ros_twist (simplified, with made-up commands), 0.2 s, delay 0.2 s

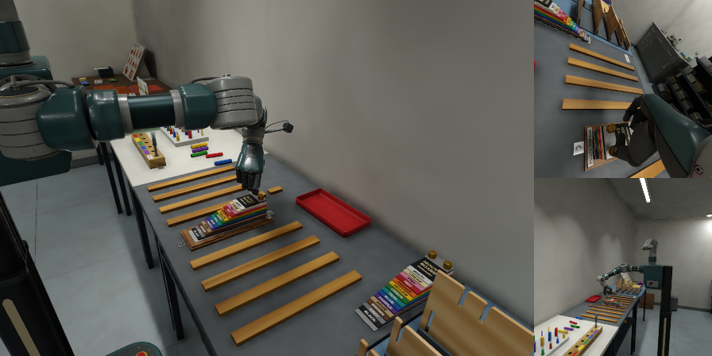R 534 -90 107, -1 -1 -100, -59 -81 1, 12, tips 17 28 107, 18 66 108, 6 44 74, -10 41 66, -22 39 59. Base. Camera 119 -808 598, 47 74 -47, 85 -53 0

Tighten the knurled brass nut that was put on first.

twist: {linear: {x: 0.008, y: -0.003, z: -0.043}, angular: {x: 0.00, y: 0.00, z: 0.00}}
gripper: {position: 0.012}
thumb: {thumb_x: 0.000, thumb_y: 0.000, thumb_z: 0.000}
index: {index_x: 0.000, index_y: 0.000, index_z: 0.000}
middle: {middle_x: 0.000, middle_y: 0.000, middle_z: 0.000}
ring: {ring_x: 0.000, ring_y: 0.000, ring_z: 0.000}
little: {little_x: 0.000, little_y: 0.000, little_z: 0.000}
cmd_vel: {linear: {x: 0.000, y: 0.000}, angular: {z: 0.00}}
